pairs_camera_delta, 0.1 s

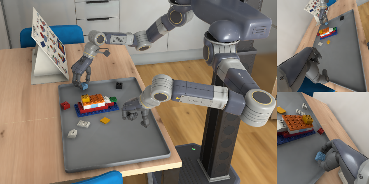R -270 -38 1649, -2 84 54, -68 39 -62, 25, tips 15 26 124, 24 67 125, 6 67 125, -10 40 59, -21 40 53. L -7 113 1241, -2 84 54, 75 37 -54, 26, tips 16 -18 107, 17 -75 108, 7 -43 74, -10 -40 66, -21 -39 60. Base. Camera 907, 2 -84 -54

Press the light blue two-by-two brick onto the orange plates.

R: position x=+7 y=-16 z=-26 rotation rx=-0.3 ry=-3.6 rz=-2.7 grip=-15 thumb thumb_x=+3 thumb_y=+28 thumb_z=-10 index index_x=-2 index_y=-16 index_z=-5 middle middle_x=-1 middle_y=-14 middle_z=-5 ring ring_x=+0 ring_y=+1 ring_z=-2 little little_x=+0 little_y=+1 little_z=-2 | L: position x=+0 y=+0 z=+0 grip=-1 thumb thumb_x=+0 thumb_y=+0 thumb_z=+0 index index_x=+0 index_y=+0 index_z=+0 middle middle_x=+0 middle_y=+0 middle_z=+0 ring ring_x=+0 ring_y=+0 ring_z=+0 little little_x=+0 little_y=+0 little_z=+0
